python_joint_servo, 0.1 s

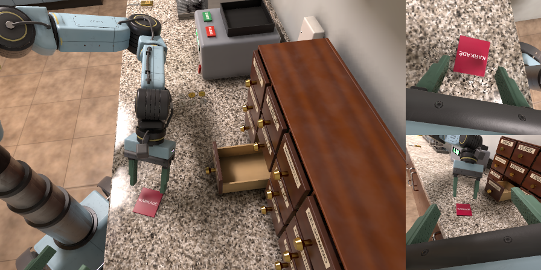R joints 40 14 -25 84 -72 81 -89, 464 1 181, -20 97 -11, 87 23 44, 110. L joints 38 63 -46 118 84 -65 -25, 409 222 53, 20 -51 -84, -93 -38 1, 71. Torso joints 326. Camera 724 86 671, -39 44 -81, 79 62 -4
right.servo_j([0.707, 0.250, -0.437, 1.458, -1.255, 1.411, -1.560])
right.gripper.move(0.110)
left.servo_j([0.668, 1.108, -0.804, 2.058, 1.458, -1.142, -0.441])
left.gripper.move(0.071)
torso.move(0.326)

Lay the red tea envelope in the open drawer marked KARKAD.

left.servo_j([0.668, 1.094, -0.810, 2.052, 1.443, -1.141, -0.434])
